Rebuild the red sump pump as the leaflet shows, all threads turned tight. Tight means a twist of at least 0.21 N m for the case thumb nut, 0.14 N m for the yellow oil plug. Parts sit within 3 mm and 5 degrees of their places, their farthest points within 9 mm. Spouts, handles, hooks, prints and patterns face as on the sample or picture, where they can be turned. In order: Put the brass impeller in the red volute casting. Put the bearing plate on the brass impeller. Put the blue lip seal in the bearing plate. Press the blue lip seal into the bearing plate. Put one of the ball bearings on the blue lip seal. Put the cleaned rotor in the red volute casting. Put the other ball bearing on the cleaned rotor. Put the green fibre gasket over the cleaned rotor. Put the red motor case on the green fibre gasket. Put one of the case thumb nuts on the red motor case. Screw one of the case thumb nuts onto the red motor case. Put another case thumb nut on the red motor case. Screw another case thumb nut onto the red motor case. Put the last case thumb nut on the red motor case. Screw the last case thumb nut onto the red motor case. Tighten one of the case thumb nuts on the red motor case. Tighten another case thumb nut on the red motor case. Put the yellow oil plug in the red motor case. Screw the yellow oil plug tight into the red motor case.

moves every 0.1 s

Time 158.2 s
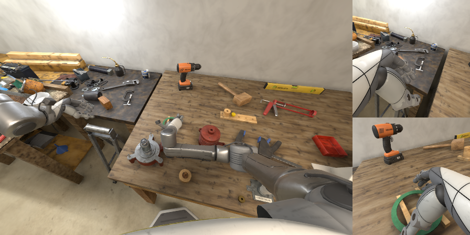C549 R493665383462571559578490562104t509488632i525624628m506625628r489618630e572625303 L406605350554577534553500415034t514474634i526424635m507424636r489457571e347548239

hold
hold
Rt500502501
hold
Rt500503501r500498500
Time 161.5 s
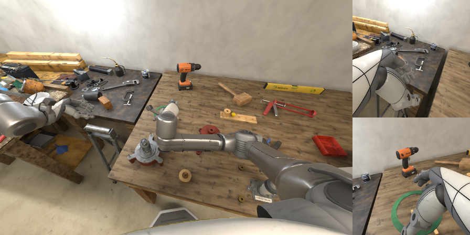C549 R484622368451571551565490576104t509488632i525624628m506625628r488616630e575616312 L406605350554577534553500415034t514474634i526424635m507424636r489457571e347548239

R485474471500493500500e488497505
R482484466500494501500e485501501
R480492463500494501500e483505498
R480497461500494500500e481508495
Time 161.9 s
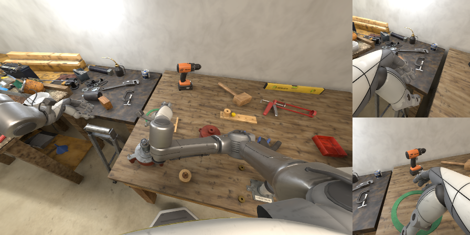C549 R477616355447571547558491581104t509488632i525624628m506625628r488616630e569617313 L406605350554577534553500415034t514474634i526424635m507424636r489457571e347548239

R480499461500494500500e481508494
R480500462500494500500e480507494
R480502463500494500500e481507493
R482505465500494500500e483507492
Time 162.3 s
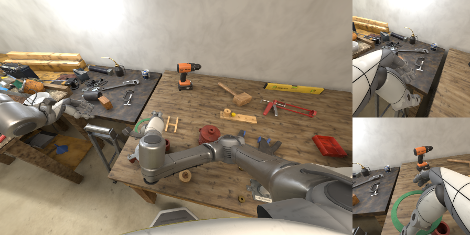C549 R466617337443571541550490586104t509488632i525624628m506625628r488616630e560620310 L406605350554577534553500415034t514474634i526424635m507424636r489457571e347548240

R486513472500495500500e490508491
R491520481500497500500e498509491
R496520490e502507492
R500515496499499501500e505504495
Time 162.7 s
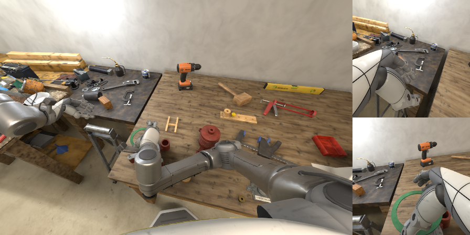C549 R462624330441571539547490588104t509488632i525624628m506625628r488616630e558624306 L406605350554577534553500415034t514474634i526424635m507424636r489457571e347548240

R501509498
hold
R501499499
hold
R502500499
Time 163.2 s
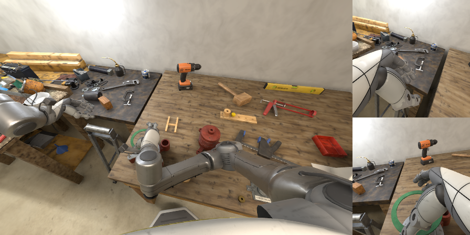C549 R462626330441571539546491588104t509488632i525624628m506625628r488616630e559624305 L406605350554577534553500415034t514474634i526424635m507424636r489457571e347548240

R502507499
R501515499
R501520499
R502522499e507503496
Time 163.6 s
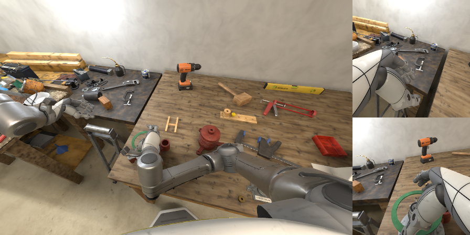C549 R462631330441571539546491588104t509488632i525624628m506625628r488616630e561626303 L406605350554577534553500415034t514474634i526424635m507424636r489457571e347548240

R502523499e507502498
R502523499e506503496
R502522499501500500500
R501520499
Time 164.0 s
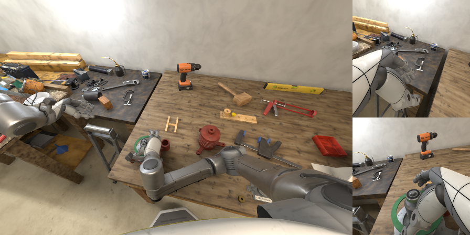C549 R462642330441570539546490588104t509488632i525624628m506625628r488616630e564628301 L406605350554577534553500415034t514474634i526424635m507424636r489457571e347548240

R501516499
R502511498
hold
R501501499
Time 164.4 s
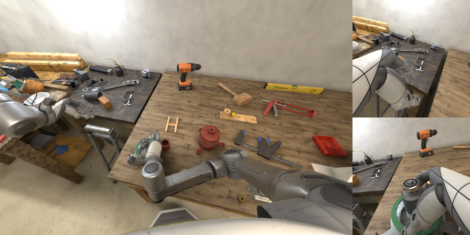C549 R462648329441570539546490588104t509488632i525624628m506625628r488616630e565629299 L406605350554577534553500415034t514474634i526424635m507424636r489457571e347548240

hold
hold
R501503499e500498503
R501507498
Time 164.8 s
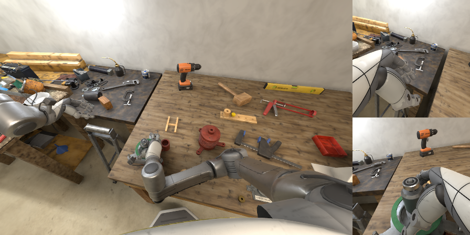C549 R462649329441570539546490588104t509488632i525624628m506625628r488616630e565629299 L406605350554577534553500415034t514474634i526424635m507424636r489457571e347548240

R501507499
R501506499
R502505499
R502504499
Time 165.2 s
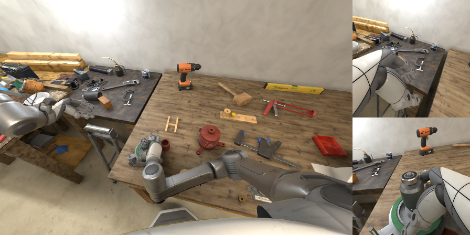C549 R462652329441570539546490588104t509488632i525624628m506625628r488616630e565629298 L406605350554577534553500415034t514474634i526424635m507424636r489457571e347548240

hold
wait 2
Rt500501500r500499500
Rt500499500r500501500
Ri500501499m500501499
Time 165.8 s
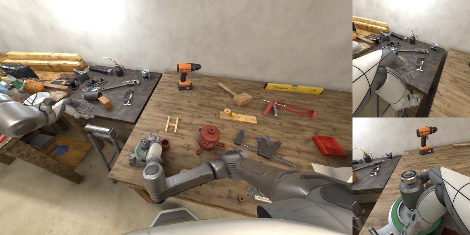C549 R462653329440570539546490588104t508488632i525624628m506625628r488617630e566630298 L406605350554577534553500415034t514474634i526424635m507424636r489457571e347548240

Rt500499499i500502499m500502499r500501499
Rt500498498i500502498m500502498r500501499
Rt500496497i500504497m500504497r500503498
Rt499492494i500504497m500504497r500507496
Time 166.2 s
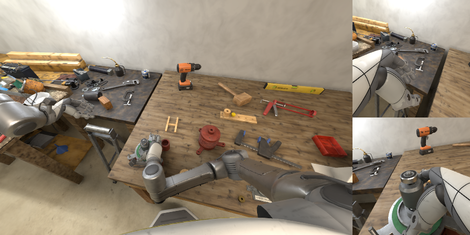C549 R462653329441570539546490588104t508486631i525626626m506627626r488618629e566630298 L406605350554577534553500415034t514474634i526424635m507424636r489457571e347548240

Rt499488493i500503498m500502498r500508494
Rt499491496i500501500m500500501
R501498499t499496499i500498501m500498501
R501493499i500497502m500498502
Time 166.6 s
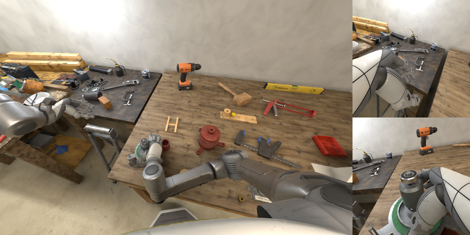C549 R462652329441570539546490588104t507478627i525628624m506628625r488626623e566630298 L406605350554577534553500415034t514474634i526424635m507424636r489457571e347548240

R501487499i500497502m500497502
R501481499t500499500i500498502e496496507
R501479499e495495508
R501483499e496496506
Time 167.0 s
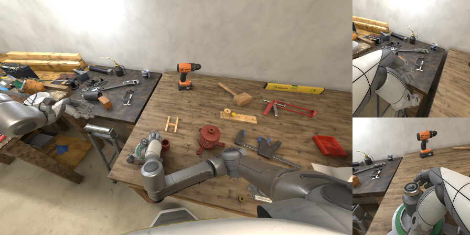C549 R462644329440570539546490588104t507477626i525626627m506626627r488626623e565628300 L406605350554577534553500415034t514474634i526424635m507424636r489457571e347548240

R501488499
R501494499
hold
R501499499
hold
R501497500
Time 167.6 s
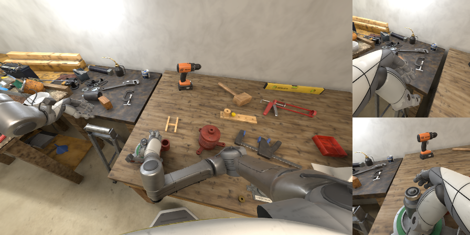C549 R462642329441570539546490588104t507477626i525626627m506626627r488626623e564628301 L406605350554577534553500415034t514474634i526424635m507424636r489457571e347548240

R501490499
R501481499
R501473499e493494508
R501470499e491492510
